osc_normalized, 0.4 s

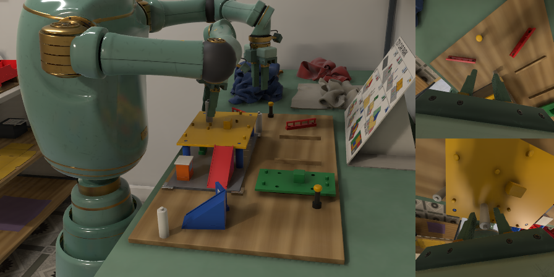R 330 67 921, -18 -9 -98, 44 -90 0, 40. L 468 248 945, 0 -1 -100, 63 -78 0, 35. Base. Camera 523 -1142 1338, -15 91 -38, 99 14 -4

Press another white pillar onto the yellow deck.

[-0.003, -0.001, 0.104, 0.000, 0.000, 0.000, 0.28, 0.000, 0.000, 0.000, 0.000, 0.000, 0.000, 0.37, 0.000, 0.000, 0.000]
